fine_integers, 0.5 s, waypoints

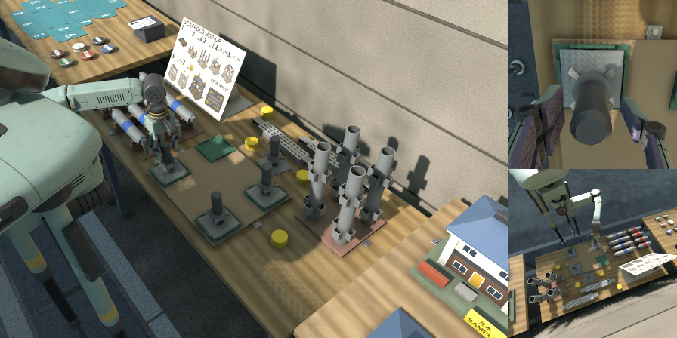R 626 118 804, 0 0 -100, 95 -31 0, 60. Base. Camera -138 -726 1770, 61 39 -69, 54 -84 0
62554,11800,80380,25431,18441,17,6047,0,0,0

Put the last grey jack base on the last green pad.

64557,9374,88087,25702,18025,50,6645,9,7,0
